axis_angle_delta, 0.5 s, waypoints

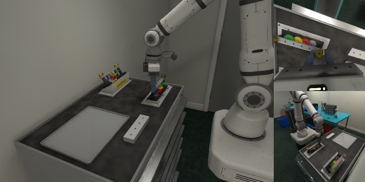R 452 -11 83, 1 0 -100, -36 93 -1, 34. Base. Camera 207 726 457, 36 -81 -46, -92 -40 -2

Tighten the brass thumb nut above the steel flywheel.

position: 0.0 0.0 0.0; rotation: 0.00 0.00 1.00 56.7
